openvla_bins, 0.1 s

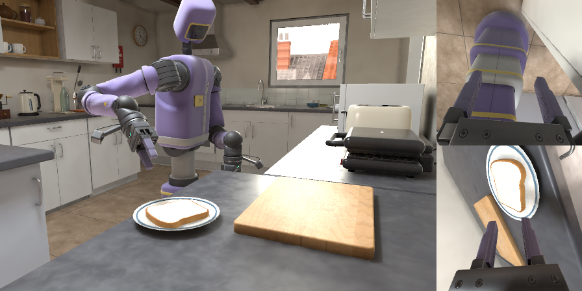R -161 32 766, 46 74 -48, -39 66 65, 30. L 52 154 1173, 0 98 19, -42 17 -89, 68. Camera 708, 0 -98 -18

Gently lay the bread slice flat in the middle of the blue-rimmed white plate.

done
